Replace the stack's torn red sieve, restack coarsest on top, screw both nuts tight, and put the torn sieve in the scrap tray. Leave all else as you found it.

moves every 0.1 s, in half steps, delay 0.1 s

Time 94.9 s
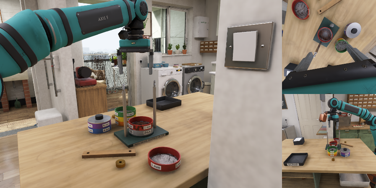C514 R494528428499600500403500522110

R516640469
R516646469
R511636476
R508618483
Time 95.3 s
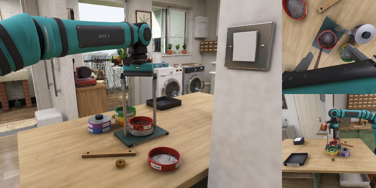C514 R497551424499600500403500522110

R503586490
R501558496
R500530498
hold
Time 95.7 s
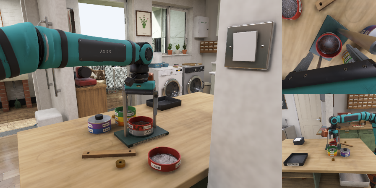C514 R498564423500600500403500522110

R498502498
hold
hold
R498506498
R500514498
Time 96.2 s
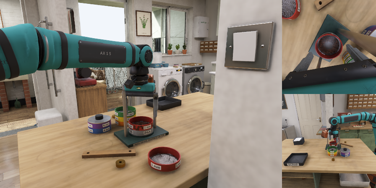C514 R498565423500600500403500522110

R500532498
R500544498
R498544498
R498534498
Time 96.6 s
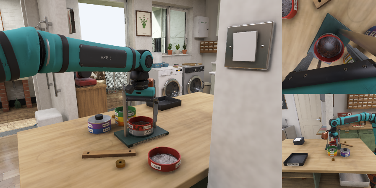C514 R498571423500600500403500522110

hold
hold
hold
R500498500500500500460
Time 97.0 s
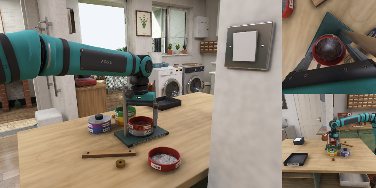C514 R498573423500600500403500522110

R500498500500500500460
R500498500500500500460
R500498498500500500490
R498498498500500500490
R498498498500500500490
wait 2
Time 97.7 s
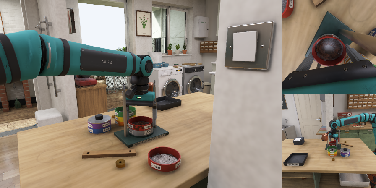C514 R498573423500600500403500522099

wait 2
R500486498
R498470500
R496438503
R493410507
R490388514
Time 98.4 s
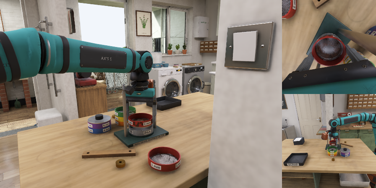C514 R497566423500600500403500522099

R486382518
R485394520
R485416520
R478450529
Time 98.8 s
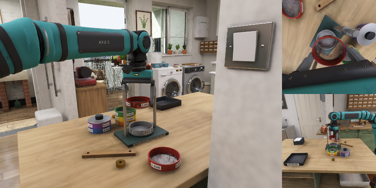C514 R495549427500600500403500522099

R468480545
R451504568
R435516584
R410520578
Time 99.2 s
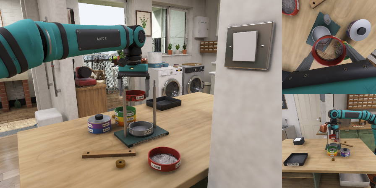C514 R489547437500600499403500522099

R391522558
R375522528
R368520507502500500500
R366520493
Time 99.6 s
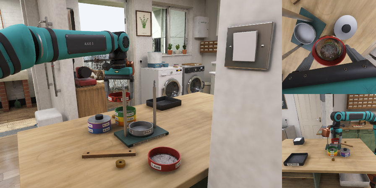C514 R470552444500600499403500522099

R365520487
R365520487
R365520487
R365520487
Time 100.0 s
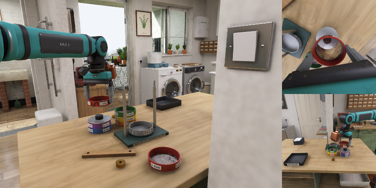C514 R447556443500600500403500522099

R369522487
R377530488
R387542488
R395560489
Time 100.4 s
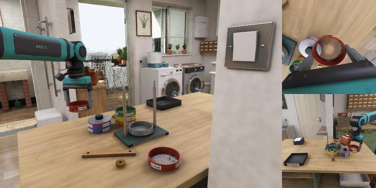C514 R426561441500600500403500522099

R404576490
R418588490
R436588491
R459574494
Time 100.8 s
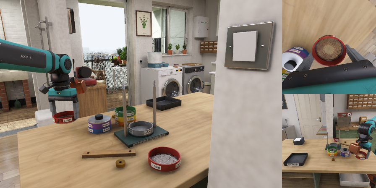C514 R412575440500600500403500522099

R479554495
R493530497
hold
R500500498
